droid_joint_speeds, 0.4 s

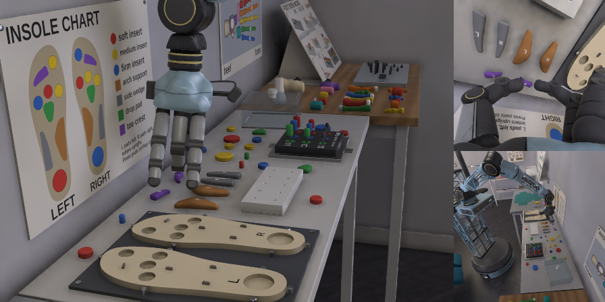R joints 11 59 31 82 -28 45 -103, 836 145 859, 2 13 -99, -63 77 9, 18, tips 0 -23 158, 30 121 160, 0 19 160, -30 123 158. Torso joints 543. Base. Camera 154 814 1210, 61 -72 -32, -77 -64 -3

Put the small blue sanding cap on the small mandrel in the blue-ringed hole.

[-0.19, 0.03, -0.04, -0.07, 0.02, -0.05, 0.24, 0.88, 0.000, 0.000, 0.000, 0.000, -0.002, 0.000, 0.000, 0.000, 0.000, 0.000, 0.000, 0.000, 0.000, 0.000, 0.000, 0.000]
